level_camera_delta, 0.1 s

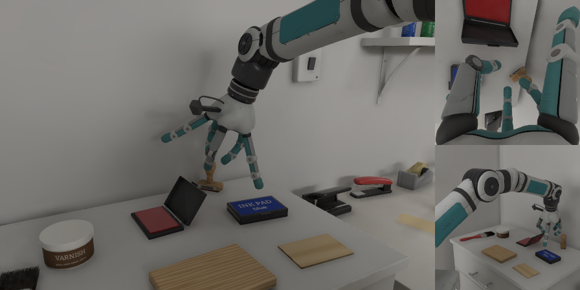R -7 235 725, -36 92 16, 30 -6 95, 49, tips 0 -32 146, 107 -35 134, 19 26 146, -19 27 146, -111 -36 131. Camera 1202, 0 27 96, 100 0 0

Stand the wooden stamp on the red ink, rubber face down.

R501497512513487492501t500500500i503499497m500500500r500500500l499499499
